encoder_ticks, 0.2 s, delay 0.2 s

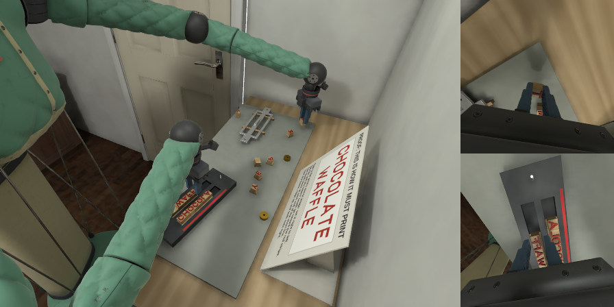R joints 48 32 -76 119 -127 97 26, 559 -11 73, 0 0 -100, 81 -59 0, 28. L joints 69 36 -81 56 77 -77 -137, 981 404 63, 0 0 -100, 40 -92 0, 19. Torso joints 870. Base. Camera 697 -542 709, -3 74 -67, 100 5 1
2589,2411,1185,3399,608,3154,2341,28,2829,2460,1130,2686,2927,1173,495,19,870,0,0,2048

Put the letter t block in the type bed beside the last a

2589,2500,1233,3395,644,3129,2334,28,2833,2499,1123,2840,2916,1131,656,13,869,0,0,2048
